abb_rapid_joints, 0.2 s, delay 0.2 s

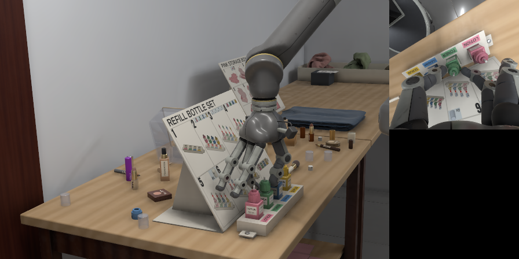R joints -73 36 -27 108 12 48 -40, 384 412 97, 0 1 -100, 50 86 0, 33, tips 0 -29 176, 30 111 168, 0 27 178, -30 109 169. Torso joints 749. Base. Camera -64 1630 543, 45 -86 -24, -89 -46 -3
MoveAbsJ [-73.1,36.4,-26.6,107.8,11.7,47.9,-39.7], vmax, fine, tool0;
g_MoveTo 32.7;
Set_thumb [0.0,-29.1,175.9];
Set_index [30.3,110.8,168.4];
Set_middle [0.0,26.9,178.0];
Set_ring [-30.3,109.3,169.0];
Set_torso [748.7];
Set_base [0.0,0.0,0.0];

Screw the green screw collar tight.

MoveAbsJ [-71.3,34.3,-24.3,107.7,7.7,49.1,-47.4], vmax, fine, tool0;
g_MoveTo 37.9;
Set_thumb [0.0,-32.8,175.8];
Set_index [30.3,119.2,161.9];
Set_middle [0.0,29.1,178.0];
Set_ring [-30.3,120.9,159.5];
